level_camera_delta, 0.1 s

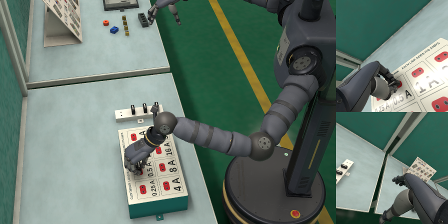R -13 983 1536, 0 100 0, -100 0 8, 96, tips 15 -12 123, 21 106 124, 4 106 125, -13 107 122, -28 104 102. L -102 1163 922, 5 100 -2, 98 -5 20, 8, tips 14 -34 124, 18 -56 126, 4 -57 125, -12 -50 122, -27 -52 109. Camera 1279, 0 70 71, 100 0 0

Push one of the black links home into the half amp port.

R500500500 L501516500500500499492t507462480i501524489m500513494r500500500l500501500
